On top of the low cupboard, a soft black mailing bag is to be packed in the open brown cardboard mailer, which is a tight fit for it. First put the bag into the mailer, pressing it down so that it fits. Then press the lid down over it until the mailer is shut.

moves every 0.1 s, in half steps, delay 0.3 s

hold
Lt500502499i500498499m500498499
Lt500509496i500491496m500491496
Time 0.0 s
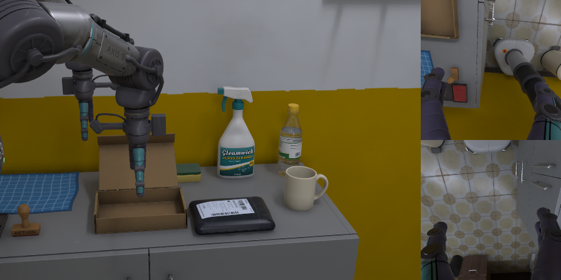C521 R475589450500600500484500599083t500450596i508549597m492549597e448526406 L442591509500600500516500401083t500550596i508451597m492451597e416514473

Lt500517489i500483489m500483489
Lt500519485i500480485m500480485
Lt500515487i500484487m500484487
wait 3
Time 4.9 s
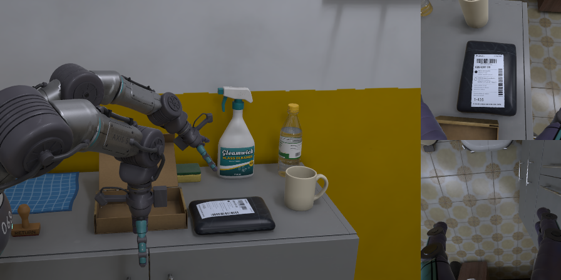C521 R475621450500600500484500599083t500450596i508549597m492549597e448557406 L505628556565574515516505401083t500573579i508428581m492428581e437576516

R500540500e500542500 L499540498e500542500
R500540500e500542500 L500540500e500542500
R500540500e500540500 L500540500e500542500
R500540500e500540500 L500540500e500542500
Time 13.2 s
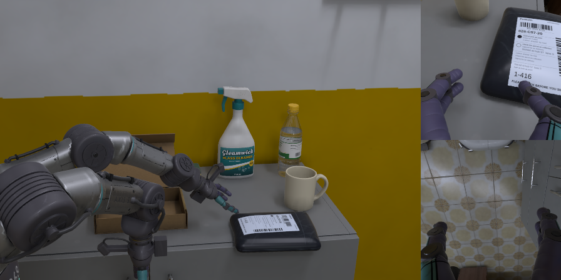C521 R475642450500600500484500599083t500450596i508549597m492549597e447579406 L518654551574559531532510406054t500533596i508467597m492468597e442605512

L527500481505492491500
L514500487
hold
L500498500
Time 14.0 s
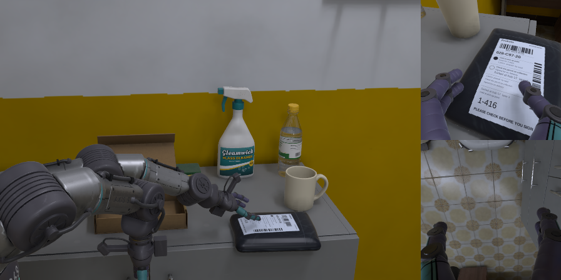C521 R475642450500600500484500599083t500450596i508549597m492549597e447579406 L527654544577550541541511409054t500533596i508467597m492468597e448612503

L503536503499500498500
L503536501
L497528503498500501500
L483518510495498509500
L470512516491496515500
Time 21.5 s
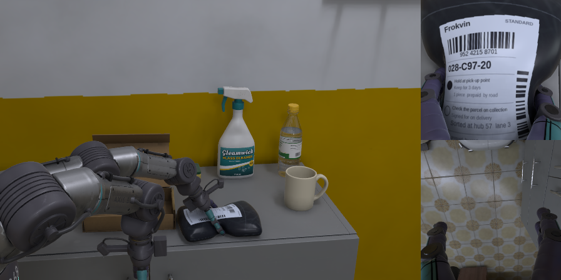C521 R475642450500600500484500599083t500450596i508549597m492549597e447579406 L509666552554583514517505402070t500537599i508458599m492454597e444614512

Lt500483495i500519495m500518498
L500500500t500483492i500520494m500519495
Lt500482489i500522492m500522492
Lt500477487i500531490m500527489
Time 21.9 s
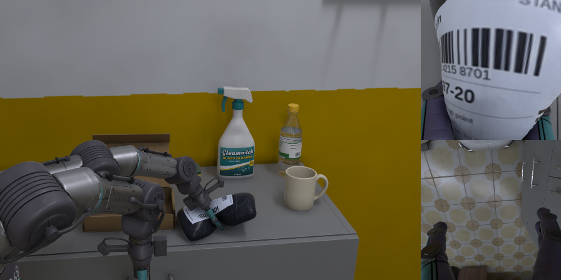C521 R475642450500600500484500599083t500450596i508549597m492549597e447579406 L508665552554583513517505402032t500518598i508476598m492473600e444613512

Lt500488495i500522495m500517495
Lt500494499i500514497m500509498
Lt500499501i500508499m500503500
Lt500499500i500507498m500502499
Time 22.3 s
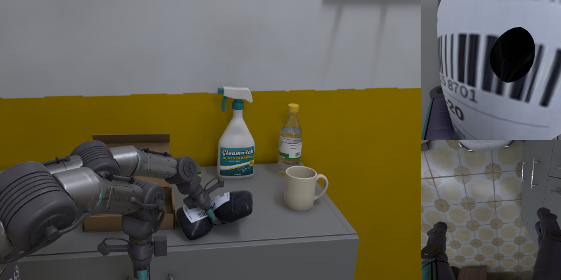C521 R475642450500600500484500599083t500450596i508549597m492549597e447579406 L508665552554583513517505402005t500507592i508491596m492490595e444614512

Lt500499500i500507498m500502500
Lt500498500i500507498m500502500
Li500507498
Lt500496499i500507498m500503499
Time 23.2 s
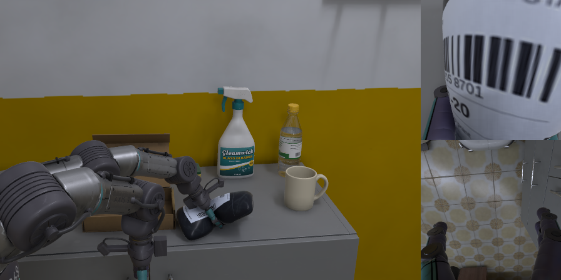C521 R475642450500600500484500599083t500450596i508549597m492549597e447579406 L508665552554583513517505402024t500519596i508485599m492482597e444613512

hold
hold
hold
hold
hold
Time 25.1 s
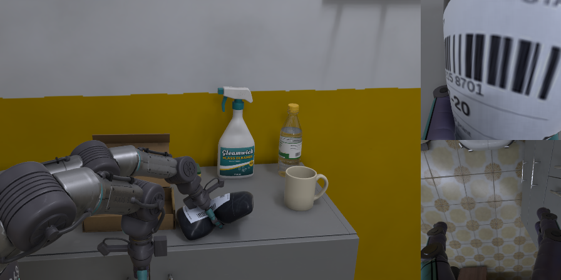C521 R475642450500600500484500599083t500450596i508549597m492549597e447579406 L508665552554583513517505402026t500520596i508484599m492481597e444612512

L480430505498500505500
L464438508497502508500e485450491
L441458511498502510500
L423476515497502512500
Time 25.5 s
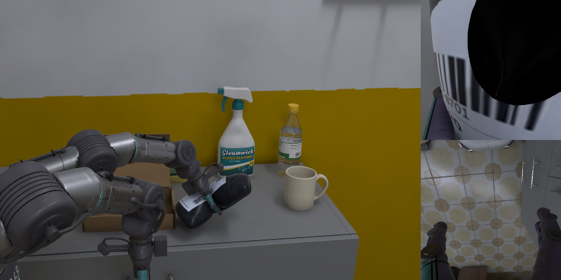C521 R475642450500600500484500599083t500450596i508549597m492549597e447579406 L507652552553584512516504401026t500520596i508484599m492481598e442603512

L414490519496504515500
L412498520496504515500
L412502518496502515500
L413502517498502514500
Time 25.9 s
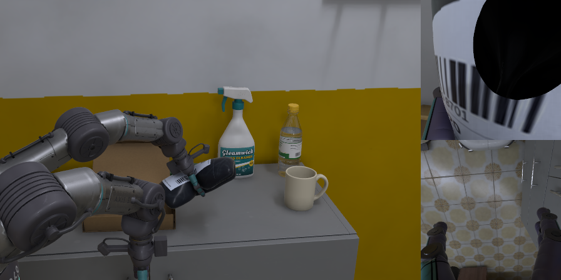C521 R475642450500600500484500599083t500450596i508549597m492549597e447579406 L493644555546589509514503401026t500520596i508484599m492481598e436591511

L414500519498504514500
L414500519496504515500
L420500517497502512500
L430500514497502512500
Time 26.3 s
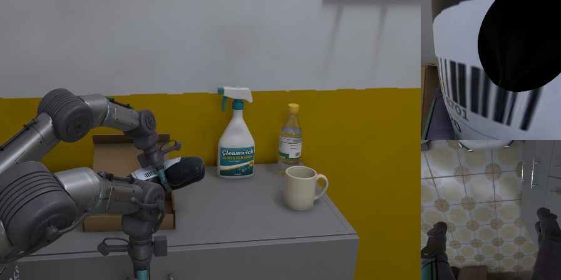C521 R475642450500600500484500599083t500450596i508549597m492549597e447579406 L473645559536593506512502401026t500520596i508484599m492481598e429584513

L446500511498502510500e488494503
L466500507
L484498503499500503500
hold
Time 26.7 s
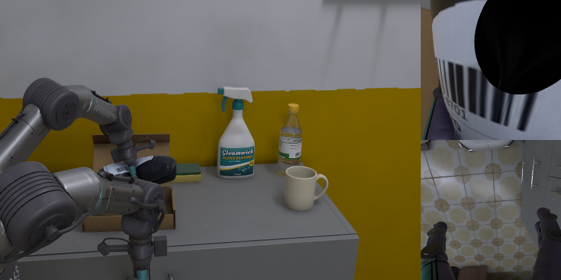C521 R475642450500600500484500599083t500450596i508549597m492549597e447579406 L456645562527596503509500400026t500520596i508484599m492481598e423581515

hold
hold
hold
hold
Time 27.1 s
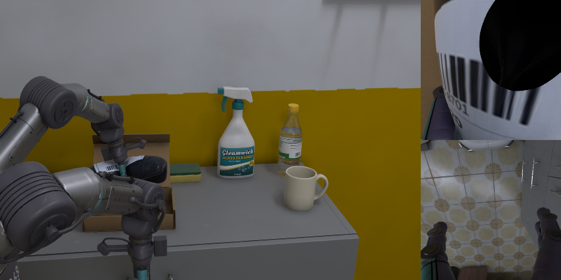C521 R475642450500600500484500599083t500450596i508549597m492549597e447579406 L453645563525597502509500400027t500520596i508484599m492481598e423581515

hold
hold
hold
hold
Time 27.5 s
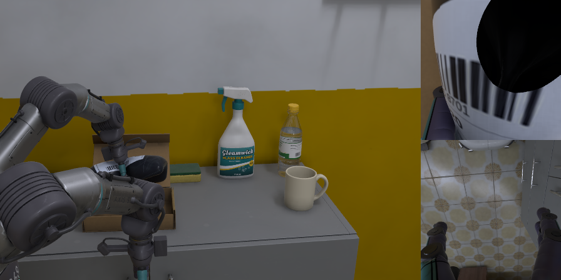C521 R475642450500600500484500599083t500450596i508549597m492549597e447579406 L453645563525597502509500400027t500520596i508484599m492481598e423581515

hold
hold
hold
hold
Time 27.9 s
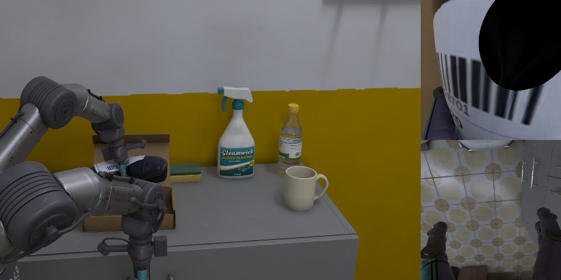C521 R475642450500600500484500599083t500450596i508549597m492549597e447579406 L453645563525597502509500400027t500520596i508484599m492481598e423581515

hold
hold
hold
hold
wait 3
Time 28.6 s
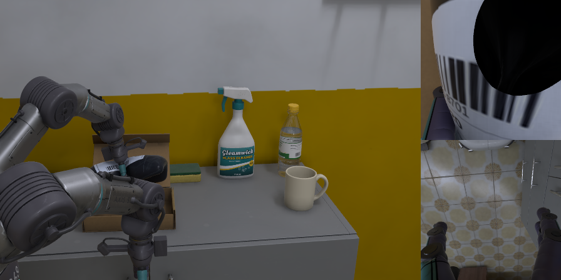C521 R475642450500600500484500599083t500450596i508549597m492549597e447579406 L453645563525597502509500400027t500520596i508484599m492481598e423581515

hold
hold
hold
hold
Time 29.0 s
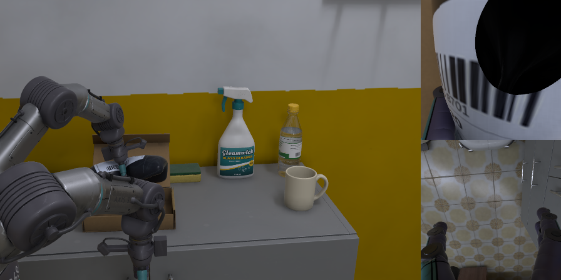C521 R475642450500600500484500599083t500450596i508549597m492549597e447579406 L453645563525597502509500400027t500520596i508484599m492481598e423581515

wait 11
L496516500500500511500
L494536501500500520500
L496546500499500518500
L497548499499500512500
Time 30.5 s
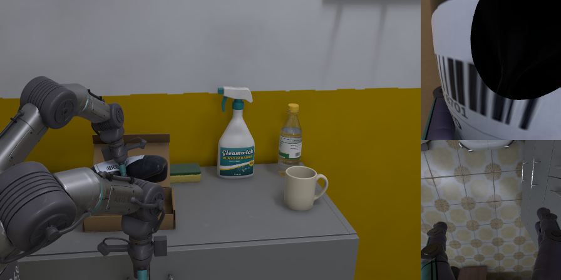C521 R475642450500600500484500599083t500450596i508549597m492549597e447579406 L453646563524597502509500400027t500520596i508484599m492481598e424582515

L497544499498500505500
L497538499499500503500
L498532501
L500528500
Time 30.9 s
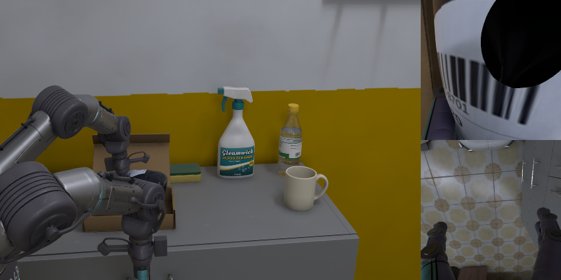C521 R475642450500600500484500599083t500450596i508549597m492549597e447579406 L452656563513599501509500400027t500520596i508484599m492481598e429588517

L500516500
hold
hold
hold
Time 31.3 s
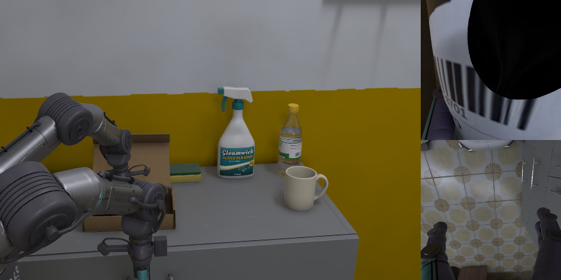C521 R475642450500600500484500599083t500450596i508549597m492549597e447579406 L452663563512599501509500400027t500520596i508483599m492481598e430591519

Lt500508500i500495498m500492499
Lt500520499i500484499m500479499
Lt500512501i500478499m500482500
Lt500507501i500482498m500486499
Lt500503501i500489497m500492499
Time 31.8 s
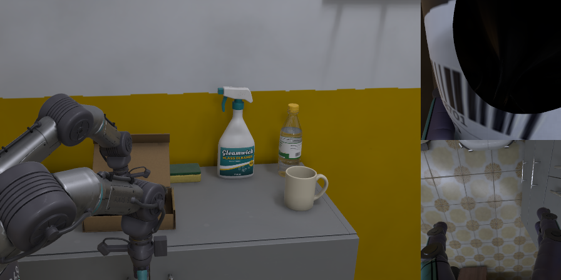C521 R475642450500600500484500599083t500450596i508549597m492549597e447579406 L452663563512599501509500400040t500527597i508476599m492475597e430591519

Lt500503501i500492498m500494500
Lt500503501i500495499m500496500
Lt500503500m500498500
Lt500504499
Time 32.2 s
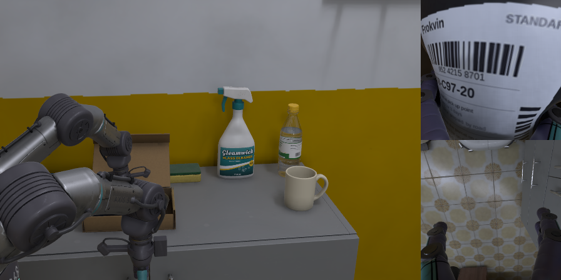C521 R475642450500600500484500599083t500450596i508549597m492549597e447579406 L452663563512599502509500400083t500547595i508446593m492448594e430591519

hold
hold
hold
L499486498
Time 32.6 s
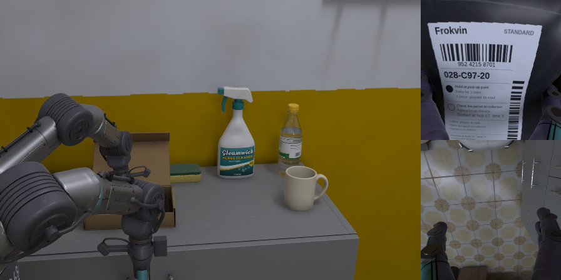C521 R475642450500600500484500599083t500450596i508549597m492549597e447579406 L452663563512599502509501400083t500559591i508439590m492440591e430590519

L499468498
L499456498
L500452500
L500456500m500501501
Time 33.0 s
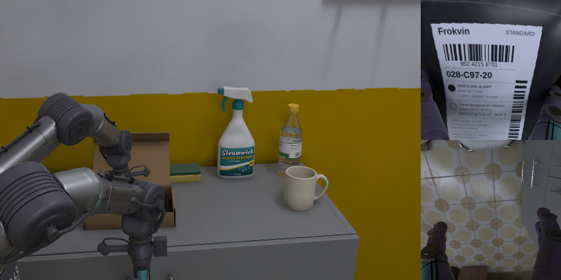C521 R475642450500600500484500599083t500450596i508549597m492549597e447579406 L452661563512599502509500400083t500559591i508440591m492440591e429589518

L500466500
L500480500
hold
hold
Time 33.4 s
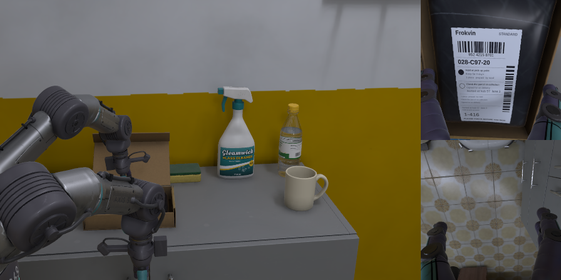C521 R475642450500600500484500599083t500450596i508549597m492549597e447579406 L452651563512599501509500400083t500557593i508443594m492443593e428585516

hold
Lt500496502i500503501m500503501
Lt500477509i500511505m500512506
Lt500454510i500532510m500528510
Lt500436499i500539508m500541508
Lt500438486i500536504m500540504
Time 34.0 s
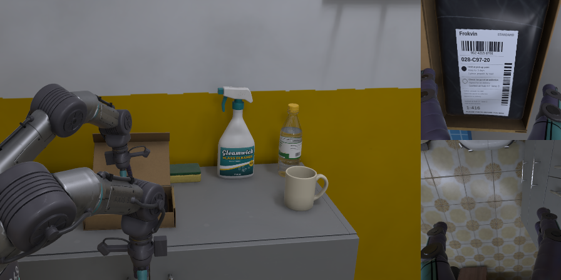C521 R475642450500600500484500599083t500450596i508549597m492549597e447579406 L452650563512599501509500400083t500554594i508445594m492445594e428585515

Lt500459484m500527500
hold
Lt500490493i500508499
Lt500492494i500507500
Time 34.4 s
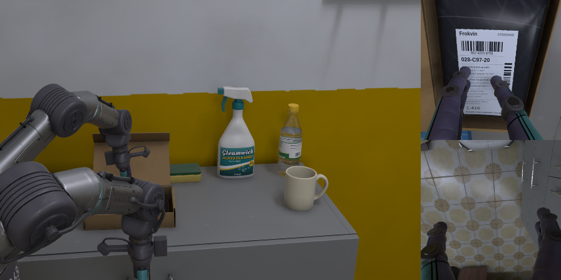C521 R475642450500600500484500599083t500450596i508549597m492549597e447579406 L452650563512599501509500400000t500488596i508483604m492484604e428585515

L500500500497494497500
L502504499493484494500t500491494i500506499
L502506499490476493500i500508499
L502506499490474492500i500509499
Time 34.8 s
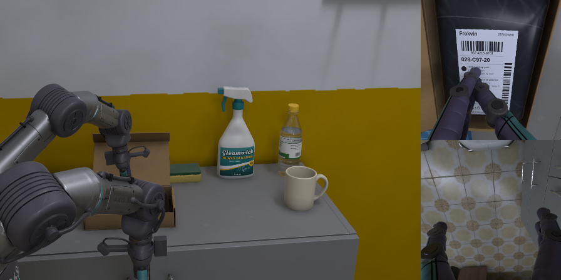C521 R475642450500600500484500599083t500450596i508549597m492549597e447579406 L452650563513599500511499401000t500486595i508484604m492485604e427585516

L504506500490474492500
L504504500488474492500
L504506498488474492500
L502506499490474492500t500491494i500507498m500507499
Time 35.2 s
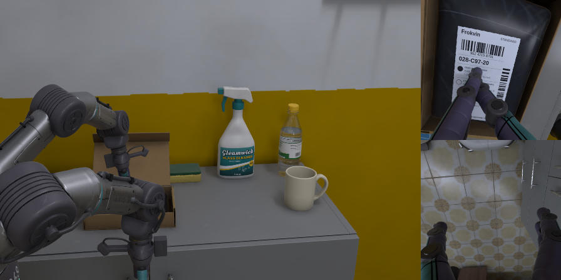C521 R475642450500600500484500599083t500450596i508549597m492549597e447579406 L453651563519598496529490405000t500486595i508486604m492486604e427586518

L503510501492476493500i500507498
L502516499493482494500i500507498
L502522499494490496500i500507498m500506499
L500524500i500507498
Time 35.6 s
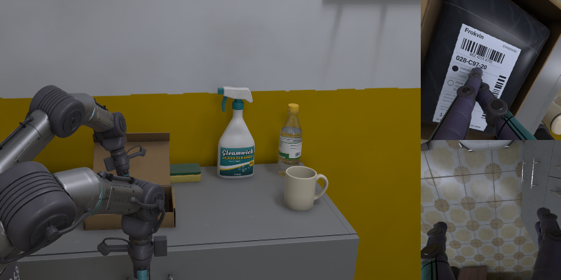C521 R475642450500600500484500599083t500450596i508549597m492549597e447579406 L454653563526596493546481413000t500486595i508486604m492486604e426587519

L500520500i500507498m500507499
L500512500i500507498m500509499
Li500508498m500510498
Li500509498m500511498
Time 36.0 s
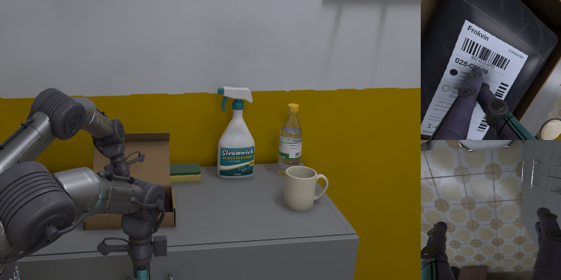C521 R475642450500600500484500599083t500450596i508549597m492549597e447579406 L454657563528596491550478416000t500486595i508486604m492487604e426589521

Li500509498m500511497
Li500509498m500511497
L495492498499494498500i500510497
L490474498495486494500i500510497m500509498
L482454499492476486500i500510497m500509498e476468491
L475438503489466481500i500507498m500510498e466460489
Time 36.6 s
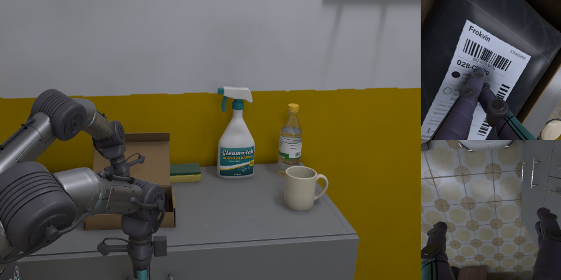C521 R475642450500600500484500599083t500450596i508549597m492549597e447579406 L454657563528596491550478416000t500487595i508488604m492489603e425588521

L469438510487462477500m500505499
L465456516487460477500t500490493i500506499m500503500
L462476524485458476500
L459488532485458476500i500505499m500504499
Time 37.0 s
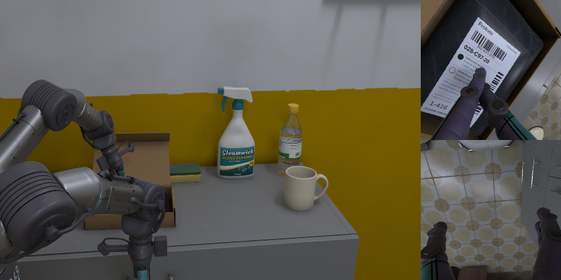C521 R475642450500600500484500599083t500450596i508549597m492549597e447579406 L450647563541591493563466430000t500487595i508490604m492489603e418580519

L457494535485456476500i500504498e463502519
L455498536484456474500i500504498e477506517
L455498536486456473500i500505498e488510517
L456498538487454475500i500505498e491512515
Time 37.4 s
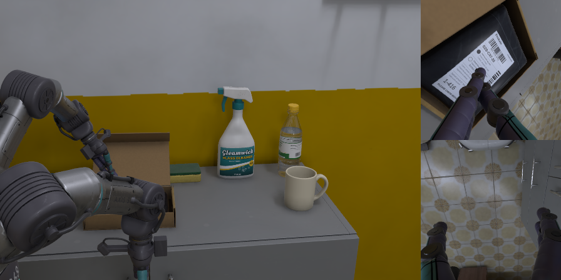C521 R475642450500600500484500599083t500450596i508549597m492549597e447579406 L441641569558581499573447458000t500487595i508489604m492487604e408579523

L456498538485454476500i500505497e494514516
L455498536484456474500t500491493i500505497e497516517
L455498536486456473500i500504497e498518516
L456498538487454475500t500491494m500504499e493516514
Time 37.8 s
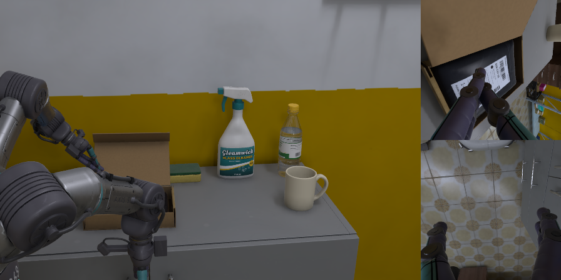C521 R475642450500600500484500599083t500450596i508549597m492549597e447579406 L432641578571569514570429490000t500487595i508489604m492487604e406581526

L462500537485454476500t500491494m500504499e493516514
L465502535484456474500m500504499e491514513
L473506538486456473500i500502500m500504498e486514513
L486510542487456475500t500492494
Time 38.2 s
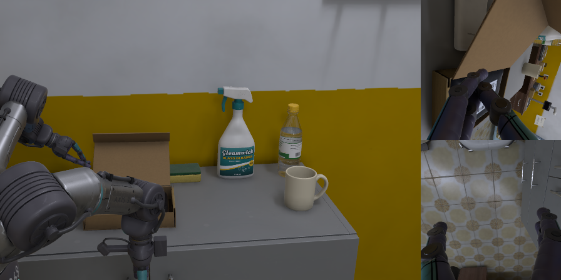C521 R475642450500600500484500599083t500450596i508549597m492549597e447579406 L422640586576557533553418521000t500486595i508491601m492487604e405585530

L498514545485456476500t500493495
L508518547484454474500t500493495m500506498
L516522545488462479500
L525522541492476488500
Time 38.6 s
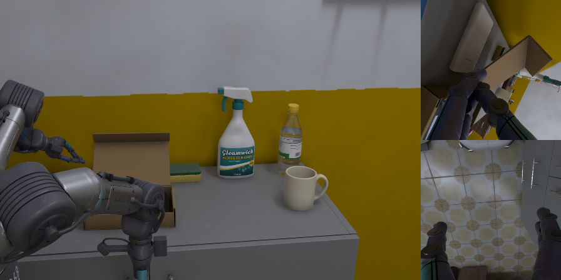C521 R475642450500600500484500599083t500450596i508549597m492549597e447579406 L417642595571547552525414544000t500485594i508490602m492487603e402588533

L533522538495488494500
L534522535t500493495i500503500
L532520532
L529516526
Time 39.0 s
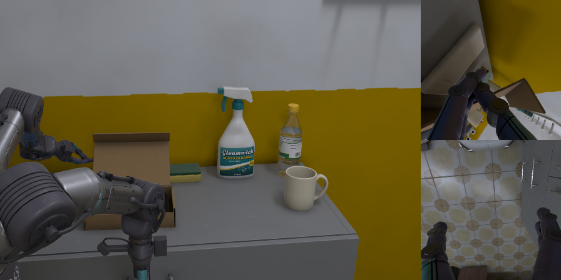C521 R475642450500600500484500599083t500450596i508549597m492549597e447579406 L421647606563543565501416554000t500484594i508490602m492488603e401594536

L520510520m500505500
L508504507
hold
Lm500507499
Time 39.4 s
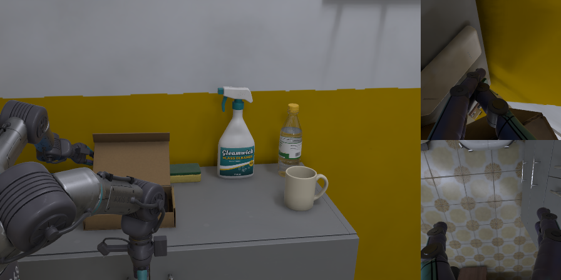C521 R475642450500600500484500599083t500450596i508549597m492549597e447579406 L428651612563543565500416555000t500484594i508489603m492488603e402601539

Lt500493495i500503499m500506499
L500488496503504501500m500505499
L502470486503508503500
L506452473504516505500
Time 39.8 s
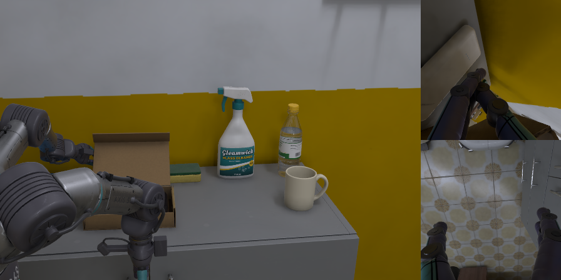C521 R475642450500600500484500599083t500450596i508549597m492549597e447579406 L429651613563543565501416555000t500485594i508490603m492488603e402601539

L508438464506522508500t500492494e517450475
L506438455506526513500m500506499e521448469
L507448448505530515500t500491493
L508460446506530517500t500492494m500506500
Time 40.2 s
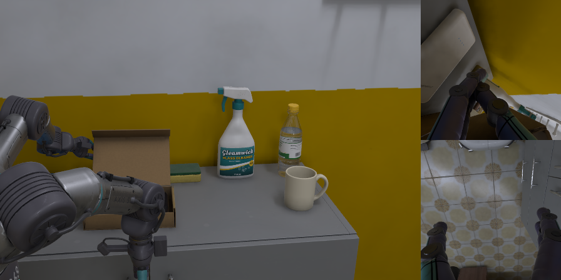C521 R475642450500600500484500599083t500450596i508549597m492549597e447579406 L430642607568543559510415551000t500485594i508490602m492488603e404593535

L508470446506530517500t500493495i500503500
L508478444504528518500m500505500
L506486445505528520500m500505499
L506494449505528522500t500493495m500506499
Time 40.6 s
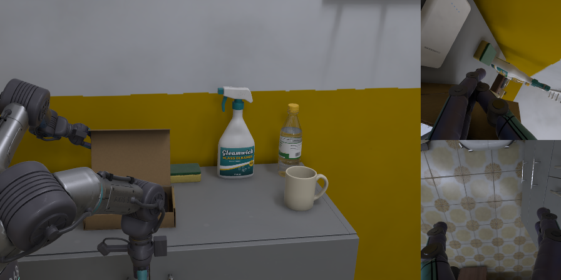C521 R475642450500600500484500599083t500450596i508549597m492549597e448579406 L432633595574550545531415543000t500484594i508489602m492486604e407584528

L506498455507526521500t500493495
L506502460509526520500t500494495
L505504463510526522500m500505498e523492479
L505508463511524524500t500493495i500502500m500504498e527494477
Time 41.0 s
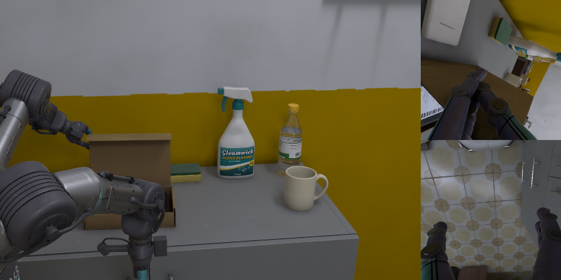C521 R475642450500600500484500599083t500450596i508549597m492549597e447579406 L433631584573560532552420531000t500485594i508490603m492487604e410579522

L505510463511524524500m500504498e524494476
L507510462511524524500m500504498e524494476
L511510462511524524500i500503500m500504498e528494470
L519506459511524524500m500504498e533496465
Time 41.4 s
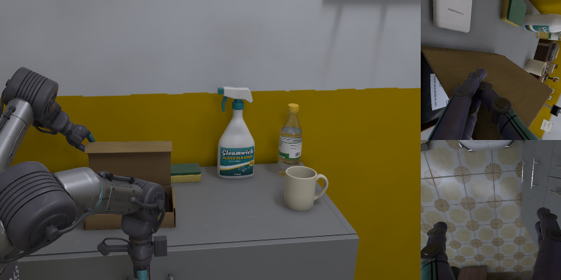C521 R475642450500600500484500599083t500450596i508549597m492549597e447579406 L434633575567571523570430513000t500486594i508490603m492488604e415577517

L527500457509522525500t500493496i500502500m500504497
L533500457507522525500i500501500
L535504456508522527500i500501500
L537510459507522525500t500495497i500501500m500505497
